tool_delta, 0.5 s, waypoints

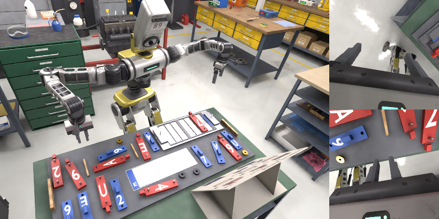R -336 751 662, 1 100 1, -89 1 -46, 25. L 400 675 1187, 0 100 0, -55 0 -83, 110. Base. Camera 860, 4 63 77, 100 -7 0

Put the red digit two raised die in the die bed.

R484645526499500500500 B500500500
